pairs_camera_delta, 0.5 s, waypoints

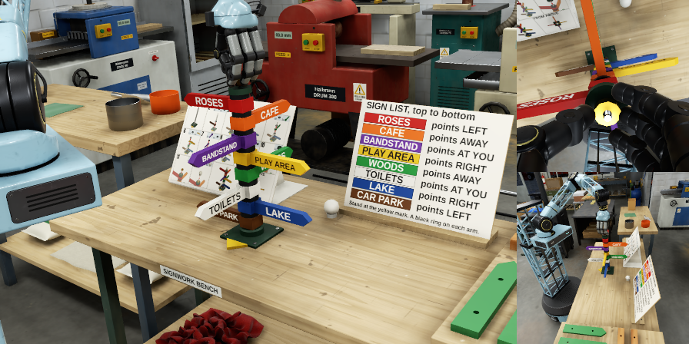R -52 -232 1429, 9 93 35, 59 23 -77, 26, tips 0 -21 175, 30 18 178, 0 28 180, -30 19 178. Base. Camera 711, -7 -93 -36

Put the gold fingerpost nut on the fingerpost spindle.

position x=+0 y=+0 z=+2 rotation rx=+4.1 ry=+47.9 rz=+18.2 grip=-15 thumb thumb_x=+0 thumb_y=+3 thumb_z=-1 index index_x=+0 index_y=+0 index_z=-1 middle middle_x=+0 middle_y=-11 middle_z=-3 ring ring_x=+0 ring_y=+0 ring_z=-1 | base forward=+0 left=+0 turn_left=+0.0
